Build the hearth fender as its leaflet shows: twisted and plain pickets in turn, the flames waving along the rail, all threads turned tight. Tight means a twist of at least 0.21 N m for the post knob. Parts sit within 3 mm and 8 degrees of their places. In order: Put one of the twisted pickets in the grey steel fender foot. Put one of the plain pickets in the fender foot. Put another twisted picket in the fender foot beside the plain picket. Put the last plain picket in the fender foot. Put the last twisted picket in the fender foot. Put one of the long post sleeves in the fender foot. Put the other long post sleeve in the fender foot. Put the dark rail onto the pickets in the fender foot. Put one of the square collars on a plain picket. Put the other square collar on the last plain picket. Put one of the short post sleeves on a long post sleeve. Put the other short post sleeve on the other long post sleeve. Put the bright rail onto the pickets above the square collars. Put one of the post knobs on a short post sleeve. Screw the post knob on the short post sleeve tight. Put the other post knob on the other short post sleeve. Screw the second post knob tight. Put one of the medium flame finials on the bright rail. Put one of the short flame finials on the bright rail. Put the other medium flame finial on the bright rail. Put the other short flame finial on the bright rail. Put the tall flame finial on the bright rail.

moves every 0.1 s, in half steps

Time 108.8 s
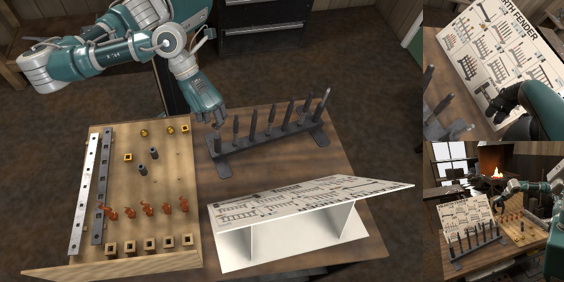C558 R493650361501600498565498424033t515523624i524571625m506571625r490541562l478539556e395619380

R421508465500496500500r500499505l501499504
R409524466500484500500r500500502
R402532468502474501500r500500501
R402538471502470501500e439590560
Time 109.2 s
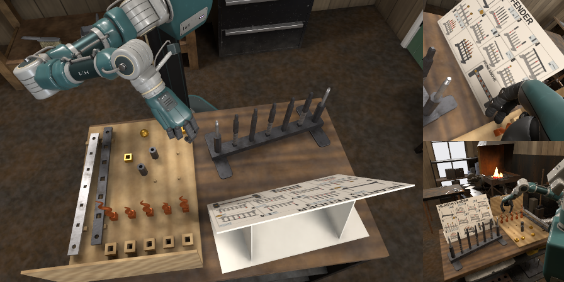C558 R473656353501600500574499433033t515523625i524571625m506571625r490540566l479539559e381634389

R403542474499468502500
R405544478499464502500
R402546478499462502500
R402546481499462502500e479558549
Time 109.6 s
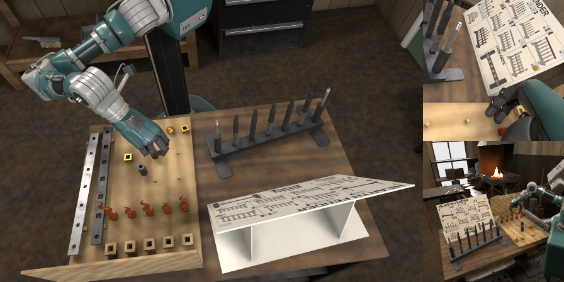C558 R452666348501600500589499455033t515523625i524571625m506571625r490540566l479539559e371650402

R402546481499462502500
R404546482500460503500
R404548482500460503500
R404550482499462502500e497518515
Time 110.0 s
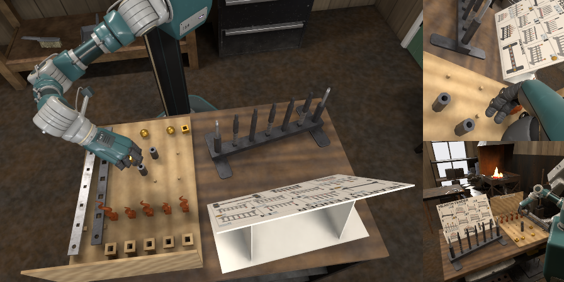C558 R431676344500600501598500481033t515523625i524571625m506571625r490540566l479539559e369658409

R407550482499464502500e499518512
R410552482500466503500e500506503
R417556482500470503500e500494497
R439552485499476502500e501496496
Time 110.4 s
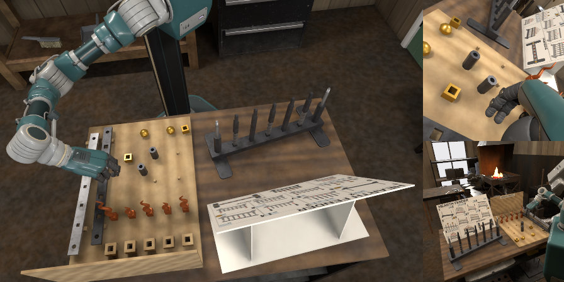C558 R412688340500600501600500504033t515523625i524571625m506571625r490540566l479539559e368660411

R461544492499484502500
R482524497499492502500
R496508499
R502500501
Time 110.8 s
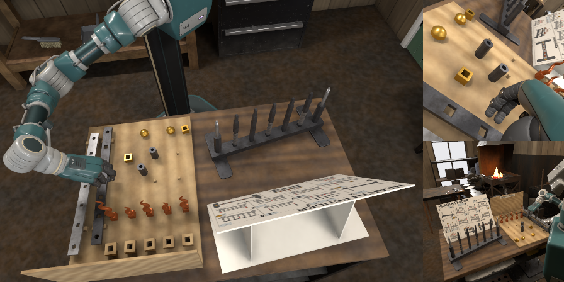C558 R409693339499600501599501510033t515523625i524571625m506571625r490540566l479539559e368660410

hold
R500496503
R497482498
R492470494500502500500
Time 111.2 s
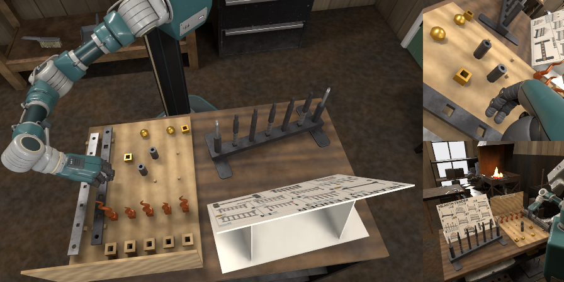C558 R408691339499600501600501510033t515523625i524571625m506571625r490540566l479539559e368660410

R484472491
R472482487500504500500
R461500482
R455514480499504502500
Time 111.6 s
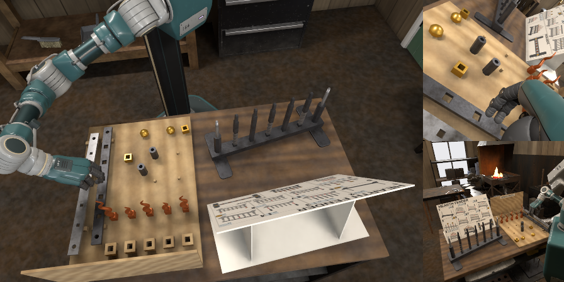C558 R401689335500600501600500507033t515523625i524571625m506571625r490540566l479539559e369657408

R465524484500504503500
R478524489e507504493
R491516496e506504495
hold
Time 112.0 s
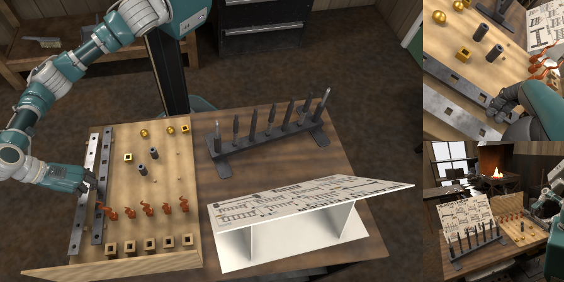C558 R397693333499600501600501506033t515523625i524571625m506571625r490540566l479539559e370657407

hold
hold
R508484506
R517472510500498500500
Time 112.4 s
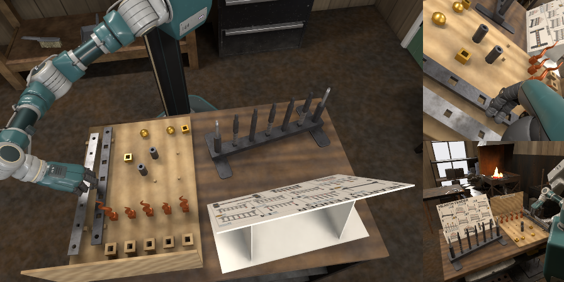C558 R398691334498600501600501506033t515523625i524571625m506571625r490540566l479539559e369657407

R530470517498496499500
R541478522500496500500
R543492526500496500500
R540504524500496500500
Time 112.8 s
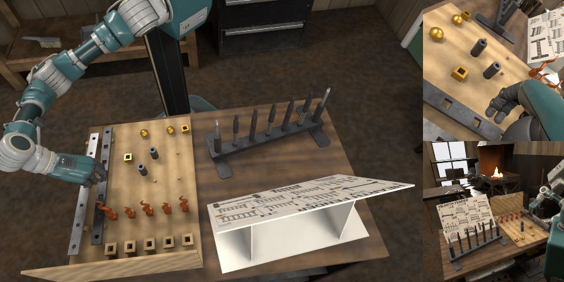C558 R406688338498600501600502509033t515523625i524571625m506571625r490540566l479539559e369657409

R526516519
R514522515
R506516509e501512506
hold
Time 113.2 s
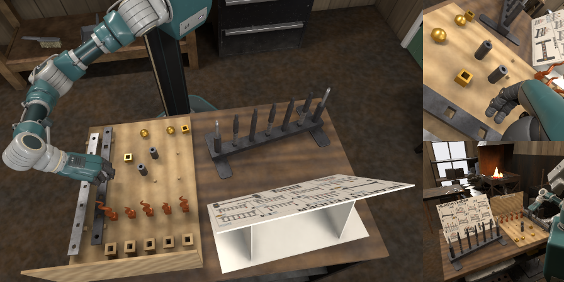C558 R409691340499600501600501510033t515523625i524571625m506571625r490540566l479539559e368659411

hold
hold
R500512503
R502524504
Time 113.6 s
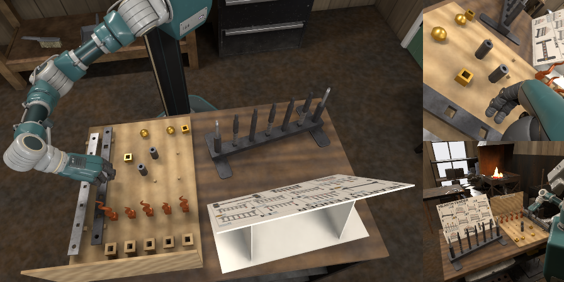C558 R409693340499600501600501510033t515523625i524571625m506571625r490540566l479539559e368660411

R500528503
R502520501
R502512501
hold
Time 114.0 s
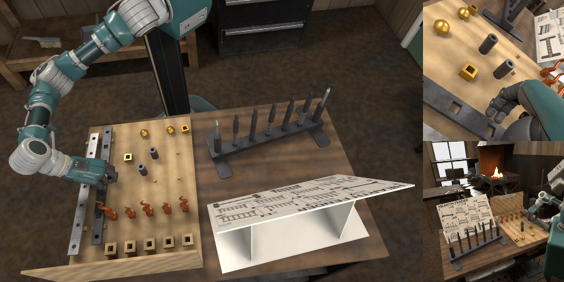C558 R409697340499600501600501510033t515523625i524571625m506571625r490540566l479539559e368661412

hold
R500498503
Rt500503500i500498500m500498500
Rt500505500i500496500m500495500
Rt500505500
Rt500505500i500496500m500495500
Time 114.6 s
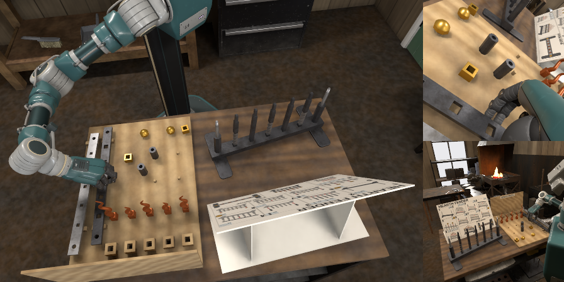C558 R409697340499600501600501510026t515526625i524567625m506567625r490540566l479539559e368661412

Rt500500499i500496500m501500500
Rt500499500
Rt500507499i499499500m500497499
Rt501518495i499495498m499492497r500500498l500501498
Rt502527492i498491497m499488496r500500497l500500497
Rt503527490i498489496m499488495l501500497
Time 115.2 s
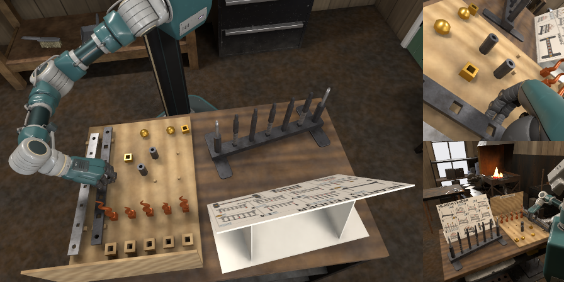C558 R409697340499600501600501510023t515528624i524566625m506566625r490540564l479539557e368661412

R502494501t503526491m500487495r500500497l501501498
R502476501i499489497r500500497l501501498
R503450502l500500498
R504416505499504502500t502525491m499487495r500500497l500500498e503486485
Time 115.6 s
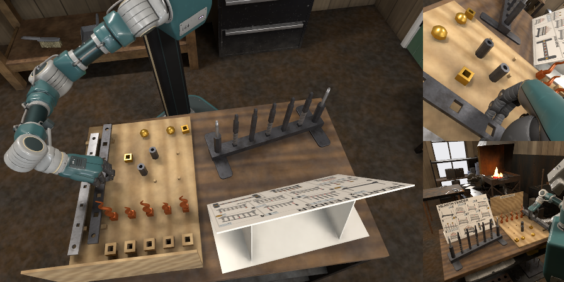C558 R409691340498600501600501509022t516529624i524566625m507566625r490540561l479540554e368660411

R504392508500508500500e505484484
R508382513500514500500r500501497l500501498e503482485
R513384519500520500500e496472492
R527392527500524500500e494474498
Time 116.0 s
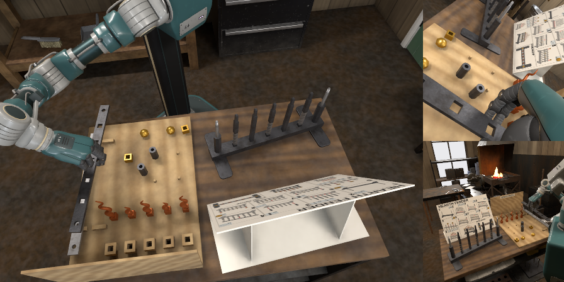C558 R411667342499600501600501497022t515529624i524566625m507566625r490541558l479541552e368656409

R543402536500528500500r499501498l500501499e498484496
R564416541500534500500e501492496
R580432543501538498500e502494494
R594450541501540498500e503490490
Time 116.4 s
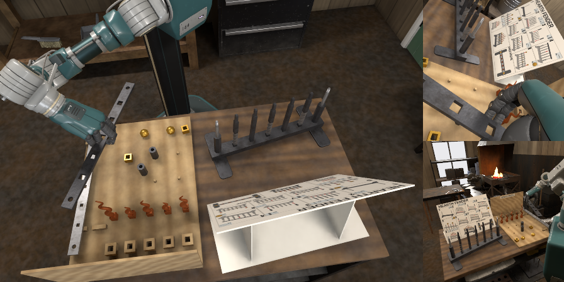C558 R425652350499600501596501472022t515529624i524566625m507566625r490542556l478541551e368653408

R601462538501542498500i498488496r500501499l500500499e502486487
R603472538501544498500e508478479
R605476536500546500500e515468469
R607480533500546500500e519460460
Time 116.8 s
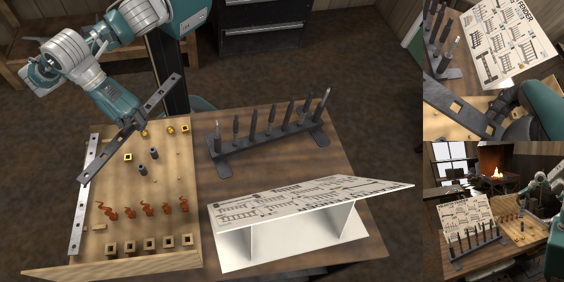C558 R447646357499600500582501443022t515529624i523566625m506566625r490543556l478541551e370648403

R610484533500546497500
R609486530500544497500
R609486530500542497500
R610488528501542498500
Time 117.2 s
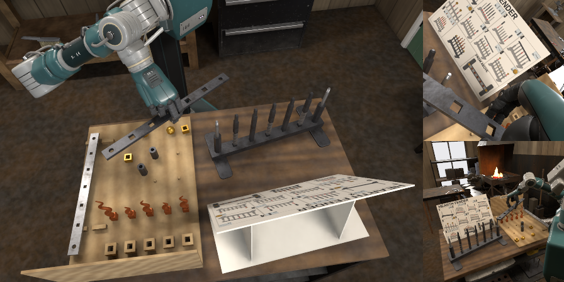C558 R471645363500600500561500421022t515529624i523566625m506566625r490543556l478541551e379634390

R610492528501540498500
R610492528498536499500
R610494528498530499500e611416452
R612494527498526499500e616420463
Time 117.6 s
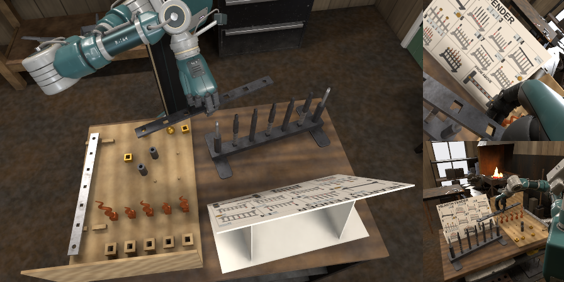C558 R495644368500600500540500408022t515529624i523566625m506566625r490543556l478541551e402616377

R610494525498522499500e616432473
R610500525501514498500e619448482
R610502525501508498500e615458492
R608504524
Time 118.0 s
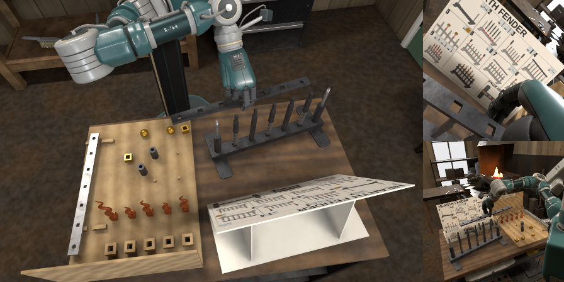C558 R518645373500600500531500405022t515529624i523566625m506566625r490543556l478541551e427604373

R606508525
R597514523498500499500
R582520520
R554524514
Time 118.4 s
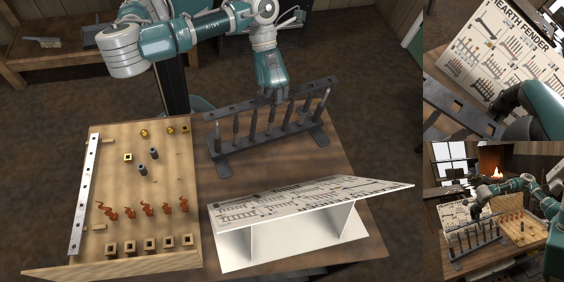C558 R538650377500600499531499405022t515529624i523566625m506566625r490543556l478541551e449602374

R526524509e526506502
R506512505e507502500
hold
hold
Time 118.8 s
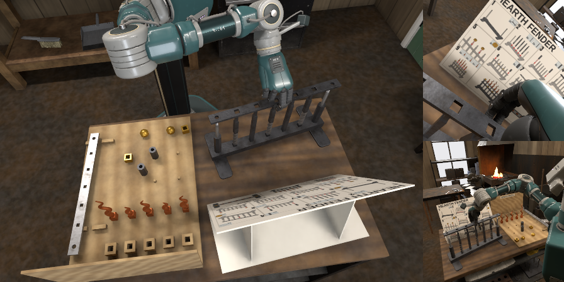C558 R540653377501600499531499405022t515529624i523566625m506566625r490543556l478541551e452602374

hold
R499500504496500499500
R498502506493500500500
R498502506
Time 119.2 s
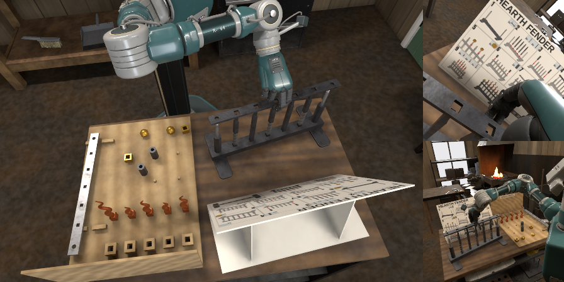C558 R540654377501600496531496405022t515529624i523566625m506566625r490543556l478541551e453602374

R498500503
R499504502
R499506502t501524491i499489497m499486494r500501500
R500502503
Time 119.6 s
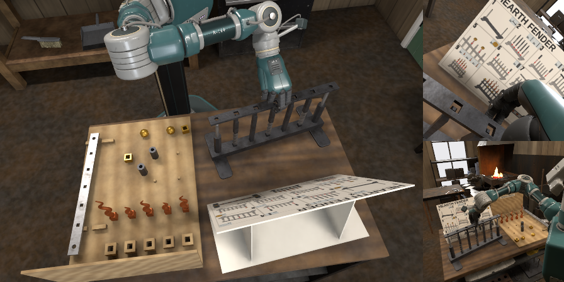C558 R539656377501600496531496405022t515529624i524566625m506566625r490543556l478541551e453603374

hold
hold
hold
R500500503497500500500
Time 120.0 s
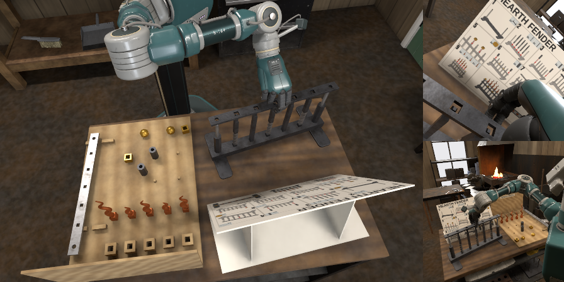C558 R539656377501600496531496405022t515529624i524566625m506566625r490543556l478541551e453603374

R500506503
R501510506499500502500
R499510504
R500512503
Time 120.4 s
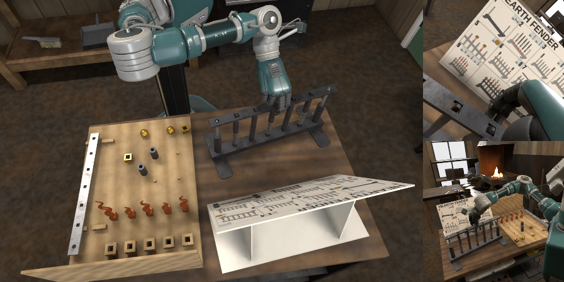C558 R540659377500600495531495405022t515529624i524566625m506566625r490543556l478541551e454604373

R499512502
hold
R499498504
hold
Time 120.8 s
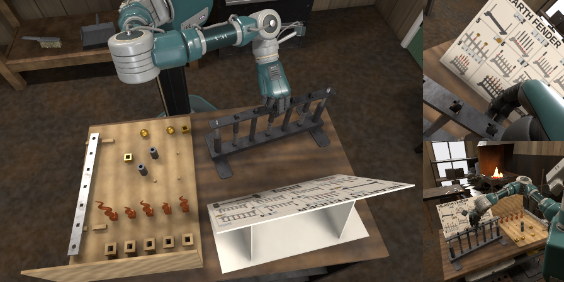C558 R540660377500600495531495405022t515529624i524566625m506566625r490543556l478541551e454605373

hold
R500494503
R500492503
R499488504500500497500
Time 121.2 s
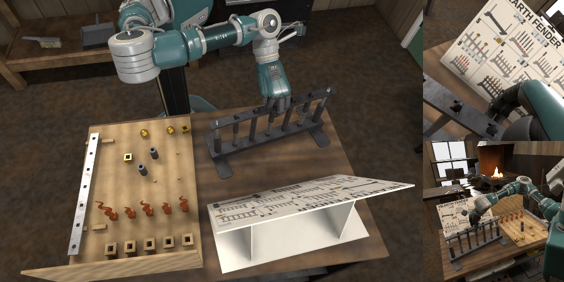C558 R540660377500600495531495405022t515529624i524566625m506566625r490543556l478541551e454605373

R499486504499500494500
hold
hold
R500500503
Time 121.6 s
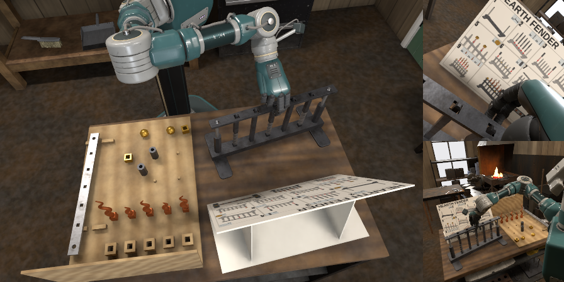C558 R540659377502600495531494405022t515529624i524566625m506566625r490543556l478541551e453605373

R500504503
hold
hold
hold
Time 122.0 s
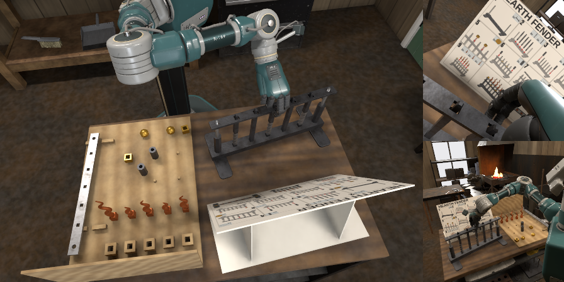C558 R540660377502600495531494405022t515529624i524566625m506566625r490543556l478541551e453606373

R499514504
R499532504e502512497
R500544503e505516496
R500544503e506520495
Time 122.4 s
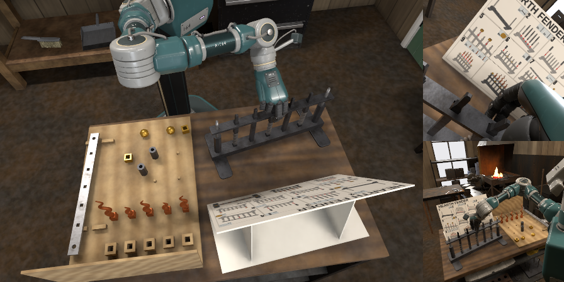C558 R540668377502600495531494405022t514529624i524566625m506566625r490543556l478541551e454608372

R500540503e505522494
R500534503e504518495
R500520503e502510497
Re501506498
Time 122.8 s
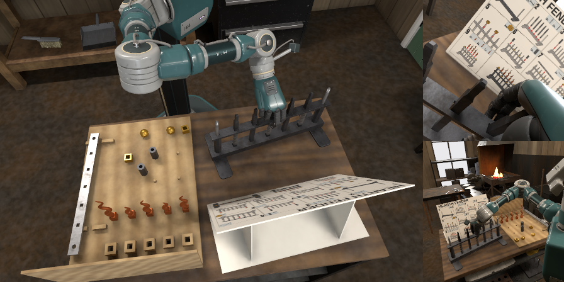C558 R540674377502600495531494405022t514528624i524566625m506566625r490543556l478541551e455611371

hold
hold
Rt501512497i499494499m500493498
R500490503t500499500i500499500m500499500
R499470504i500501500m500501500
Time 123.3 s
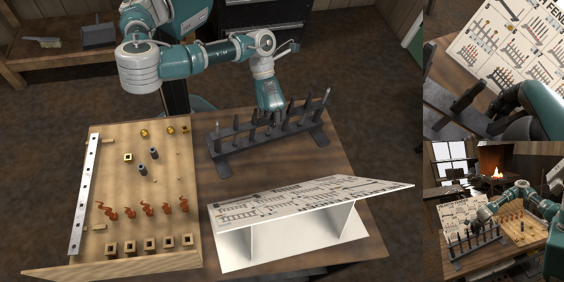C558 R540674377502600495531494405024t514527624i524566625m506566626r490543556l478541551e455611371

R499446504500500500500t500499500i500502500m500502500
R499424504t500498500i500503500m500503500e489464509
R499408502500498500500t500494500i500506500m500505500r500499502l500499501e485460511
R496402502499480502500i500504500m500504500r500498506l501498505e467464508
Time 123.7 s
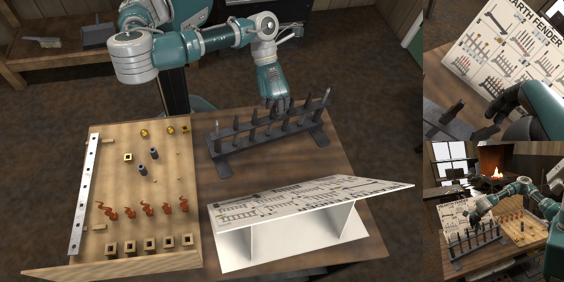C558 R540659377503600495531494405029t514525624i524569625m506569625r490543556l478541551e453605373

R489408505499462502500t501496500r500498504l501499504e449476502
R475420507497450500500r500498507l501499506e428490497
R461434509497444500500m500501500e416504493
R447454511497442500500r500499505l500499504e404520492
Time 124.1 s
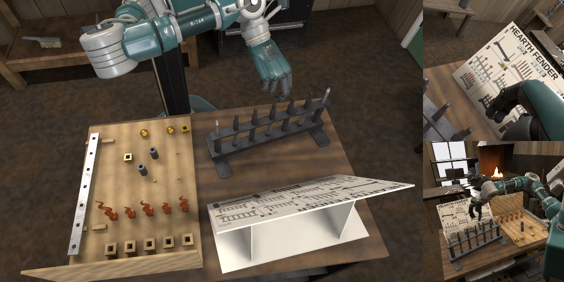C558 R535642378503600495560494421036t515521624i524572625m506572626r490540564l479539557e439602373

R439474513497442500500r500500502l500500502e403532494
R436494513497440500500e401544497
R438506514499440502500
R441518514499442502500
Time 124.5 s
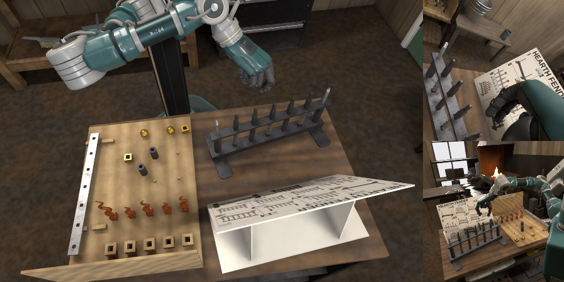C558 R522640380505600495588493453036t515521624i524572625m506573626r490540566l478539559e419610372

R445522512497442500500
R446528510497442500500
R449530510499442502500
R451534509499442502500
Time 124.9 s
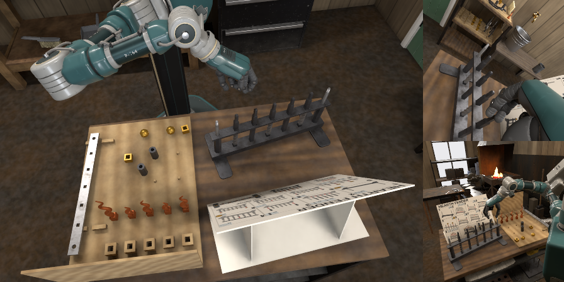C558 R510645382506600496600493494036t515521624i524572625m506573626r490540566l479539559e404620375

R454534509497440500500
R454536509497440500500
R457538508496442502500
R457540508496442502500
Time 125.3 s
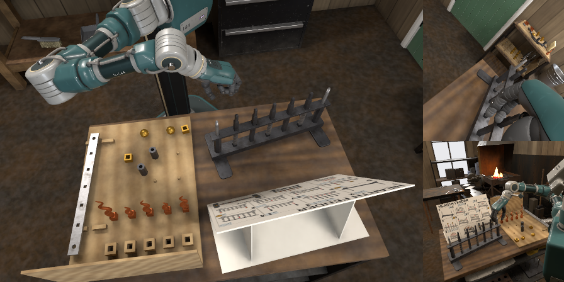C558 R501653384507600497593494536036t515521624i524572625m506573626r490540566l479539559e397627378

R458540507497440500500
R458542507497440500500e488510506
R458544507497442500500e495504504
R461544506496442502500
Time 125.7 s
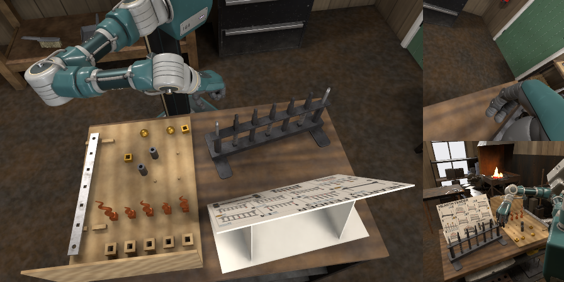C558 R491662385508600498569496572036t515521624i524572625m506573626r490540566l479539559e395629379

R461546506498442503500
R459548505498440503500
R459550505497442500500
R459552505497442500500
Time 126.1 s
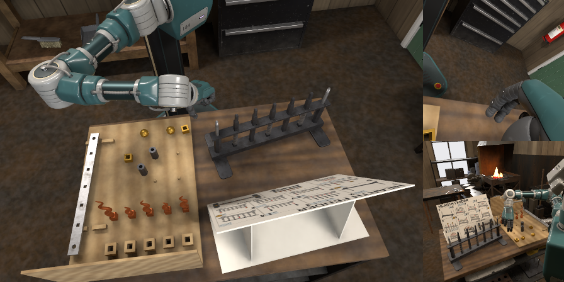C558 R483673386507600500533498594036t515521624i524572625m506573626r490540566l479539559e396631378

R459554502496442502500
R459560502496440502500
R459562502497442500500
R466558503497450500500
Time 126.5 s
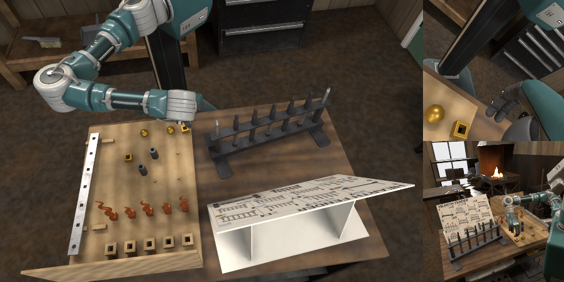C558 R474686386507600501491499600036t515521624i524572625m506573626r490540566l479539559e398633376

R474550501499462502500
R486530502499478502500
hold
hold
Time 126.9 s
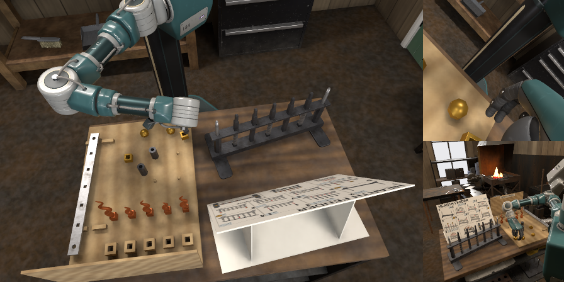C558 R470693386506600502472500596036t515521624i524572625m506573626r490540566l479539559e400635376

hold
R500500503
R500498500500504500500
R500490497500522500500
